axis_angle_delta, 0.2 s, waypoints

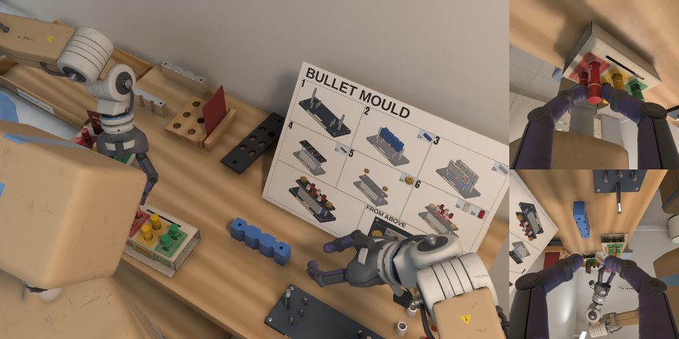R 380 -141 174, -6 74 -67, -100 -7 0, 24, tips 0 -21 146, 0 20 147. L 269 234 94, -26 -33 -91, 78 -63 0, 11, tips 0 15 145, 0 -13 146. Base. Camera -34 -427 1009, 44 46 -77, 70 -71 -3

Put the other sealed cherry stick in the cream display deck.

right position: 0.0 0.0 0.0; gripper: 2.4; thumb: 0.0 0.0 0.1; index: 0.0 0.0 0.0
left position: 0.0 0.0 -1.4; rotation: -0.31 -0.91 0.27 0.1; gripper: 0.0; thumb: 0.0 -0.9 -0.4; index: 0.0 1.4 -0.6
